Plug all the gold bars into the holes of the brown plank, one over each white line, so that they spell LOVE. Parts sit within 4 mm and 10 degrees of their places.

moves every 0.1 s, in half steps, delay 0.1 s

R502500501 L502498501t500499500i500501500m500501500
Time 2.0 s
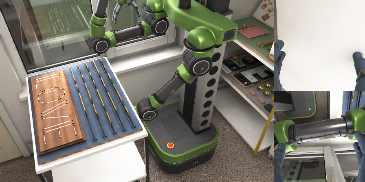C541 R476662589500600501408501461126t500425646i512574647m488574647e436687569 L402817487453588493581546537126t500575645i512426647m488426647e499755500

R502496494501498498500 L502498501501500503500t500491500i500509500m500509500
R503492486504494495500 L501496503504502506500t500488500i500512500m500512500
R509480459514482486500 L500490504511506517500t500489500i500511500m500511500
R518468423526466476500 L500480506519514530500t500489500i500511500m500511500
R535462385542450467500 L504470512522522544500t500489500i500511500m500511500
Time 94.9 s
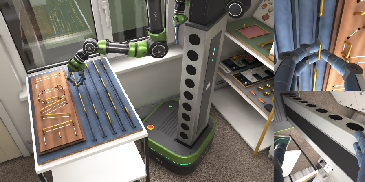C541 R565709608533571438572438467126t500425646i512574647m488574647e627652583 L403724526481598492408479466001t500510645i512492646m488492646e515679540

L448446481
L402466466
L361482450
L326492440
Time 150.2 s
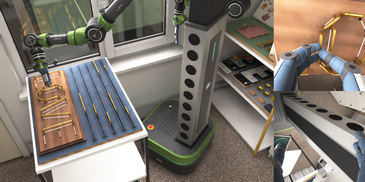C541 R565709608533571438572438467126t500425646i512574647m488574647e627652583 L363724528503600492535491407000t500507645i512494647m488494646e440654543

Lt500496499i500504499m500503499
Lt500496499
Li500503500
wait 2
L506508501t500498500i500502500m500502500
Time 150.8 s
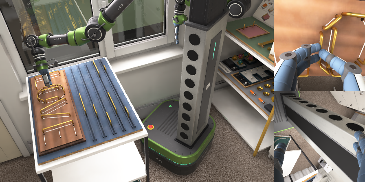C541 R565709608533571438572438467126t500425646i512574647m488574647e627652583 L363725528502600492535491407000t500507644i512495646m488494646e439653543

L506498501t500501500i500501500m500501500
L506486501t500502500i500498500m500498500
L510476501500502498500t500503500i500497500m500497500
L523464511504514500500t500504500i500495500m500495500
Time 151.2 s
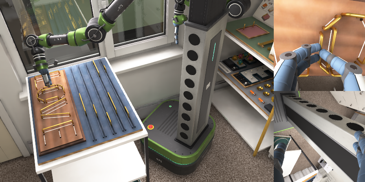C541 R565709608533571438572438467126t500425646i512574647m488574647e627652583 L363724528503600492535491407000t500509644i512494646m488494646e440654543

L541458525508528503500t500509500i500490500m500490500
L577470546514552504500t500509500i500489500m500490500
L607482564518574502500t500507501m500491501
L633494579522594501500t500504501
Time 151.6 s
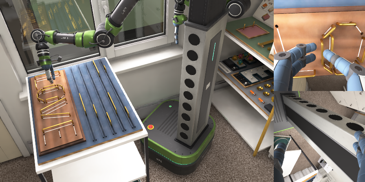C541 R565709608533571438572438467126t500425646i512574647m488574647e627652583 L370719533501600496518496402015t500517645i512485646m488485646e450662544

L646496589527604497500
L652498594527610493500
L651498596528612489500
L649502595524612485500
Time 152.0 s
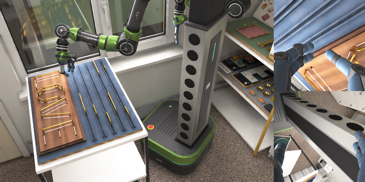C541 R565709608533571438572438467126t500425646i512574647m488574647e627652583 L393719547504599509462510408021t500520645i512481646m488481647e478676544

L646508593522610483500
L632516585519598480500
L612522572514584482500
L578522552510560485500
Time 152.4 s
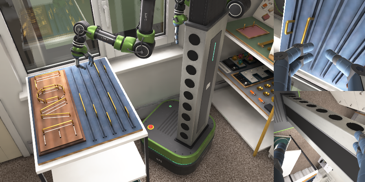C541 R565709608533571438572438467126t500425646i512574647m488574647e627652583 L414720560519597513422523441021t500520645i512481646m488481647e498680541

L548520532505536491500
L522512517502518496500
hold
L504502502
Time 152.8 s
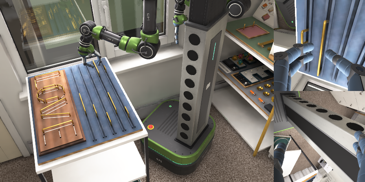C541 R565709608533571438572438467126t500425646i512574647m488574647e627652583 L425723567528595510411530466021t500520645i512481646m488481647e504680539

hold
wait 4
L498502500
hold
hold
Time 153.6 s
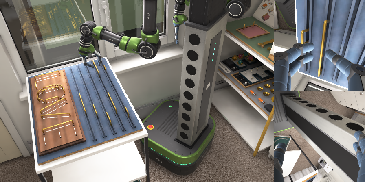C541 R565709608533571438572438467126t500425646i512574647m488574647e627652583 L425723567528595510411530466021t500520645i512481646m488481647e505680539

hold
hold
L502510502t500495500i500504501m500505500
L502520502502500498500
L501526504t500495500i500504500m500505500
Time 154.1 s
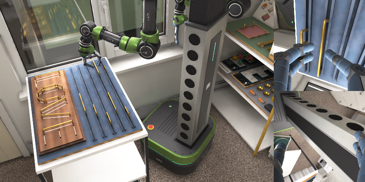C541 R565709608533571438572438467126t500425646i512574647m488574647e627652583 L424724567528595511411530466020t500519646i512482646m488482647e504680539

L500522504t500495500i500506500m500505500
L500514502t500495500i500506500m500505500
Lt500495500m500505500
L500502500t500495500i500506500m500506500
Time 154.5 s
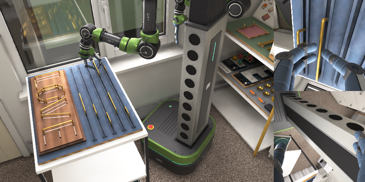C541 R565709608533571438572438467126t500425646i512574647m488574647e627652583 L425727568529595511411531467006t500512646i512488647m488489647e505680539

Lt500495500i500506500m500506500
Lt500498499i500502499m500502499
L500498500t500494497i500505497m500505497
L500488500t500490495i500507496m500507496
